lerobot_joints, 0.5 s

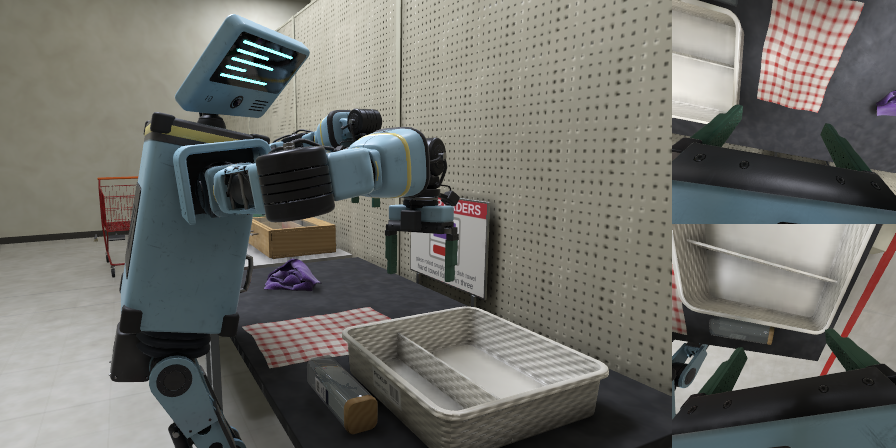R joints 18 95 2 118 96 -99 2, 322 -480 1094, -5 -7 -100, 44 -90 4, 110. L joints 114 1 -80 79 -80 102 -100, 429 -60 1179, 0 0 -100, 0 100 0, 110. Torso joints 499. Base. Camera -168 -1201 1319, 40 90 -16, 91 -41 -1
{"right_j1.pos": 17.7, "right_j2.pos": 94.8, "right_j3.pos": 2.3, "right_j4.pos": 117.9, "right_j5.pos": 95.6, "right_j6.pos": -98.9, "right_j7.pos": 1.7, "right_grip.pos": 100, "left_j1.pos": 114.4, "left_j2.pos": 1.2, "left_j3.pos": -79.8, "left_j4.pos": 78.9, "left_j5.pos": -80.1, "left_j6.pos": 102.3, "left_j7.pos": -100.1, "left_grip.pos": 100, "t1.pos": 498.5, "forward.pos": 0.0, "left.pos": 0.0, "turn_left.pos": 0.0}

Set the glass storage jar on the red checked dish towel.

{"right_j1.pos": 38.1, "right_j2.pos": 95.8, "right_j3.pos": -23.4, "right_j4.pos": 123.4, "right_j5.pos": 94.3, "right_j6.pos": -95.2, "right_j7.pos": -9.3, "right_grip.pos": 100, "left_j1.pos": 114.0, "left_j2.pos": 1.3, "left_j3.pos": -80.0, "left_j4.pos": 78.8, "left_j5.pos": -80.1, "left_j6.pos": 102.1, "left_j7.pos": -100.2, "left_grip.pos": 100, "t1.pos": 499.4, "forward.pos": 0.0, "left.pos": 0.1, "turn_left.pos": 0.0}
